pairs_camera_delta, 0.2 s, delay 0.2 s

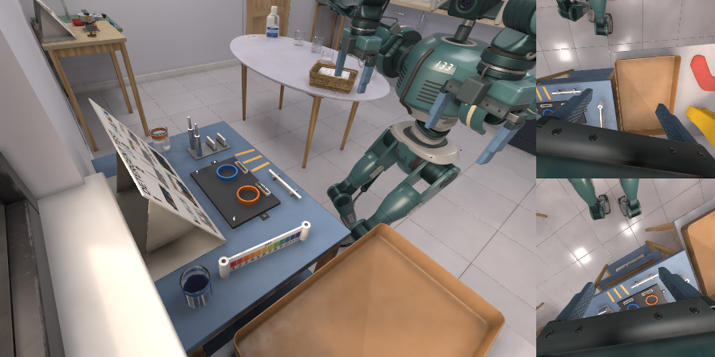R 232 -281 753, -7 74 67, 33 65 -69, 110. L 353 -76 496, -7 74 67, 33 65 -68, 110. Base. Camera 599, 7 -74 -67

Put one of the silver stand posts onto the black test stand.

R: position x=-1 y=+0 z=+0 rotation rx=+0.0 ry=+0.1 rz=-0.1 | L: position x=-1 y=+0 z=+0 rotation rx=+0.0 ry=+0.1 rz=-0.1 | base forward=+91 left=-34 turn_left=+6.8
